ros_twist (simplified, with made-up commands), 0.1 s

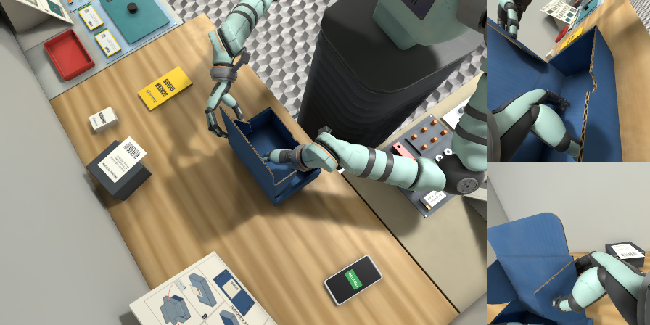R 520 46 165, -9 84 -53, 99 11 0, 37, tips 11 13 105, 18 62 106, 4 62 105. L 436 145 14, 2 -1 -100, -78 63 -2, 74, tips 12 4 104, 18 -83 105, 4 -83 105. Base. Camera 616 355 841, -11 -30 -95, -88 48 -5

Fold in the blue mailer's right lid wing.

right_twist: {linear: {x: 0.002, y: 0.025, z: 0.003}, angular: {x: 0.00, y: 0.00, z: 0.00}}
right_gripper: {position: 0.032}
right_thumb: {thumb_x: 0.001, thumb_y: 0.060, thumb_z: -0.010}
right_index: {index_x: 0.000, index_y: -0.033, index_z: -0.010}
right_middle: {middle_x: 0.000, middle_y: -0.011, middle_z: -0.010}
left_twist: {linear: {x: 0.000, y: 0.000, z: 0.000}, angular: {x: 0.00, y: 0.00, z: 0.00}}
left_gripper: {position: 0.077}
left_thumb: {thumb_x: 0.000, thumb_y: 0.000, thumb_z: 0.000}
left_index: {index_x: 0.000, index_y: 0.000, index_z: 0.000}
left_middle: {middle_x: 0.000, middle_y: 0.000, middle_z: 0.000}
cmd_vel: {linear: {x: 0.000, y: 0.000}, angular: {z: 0.00}}
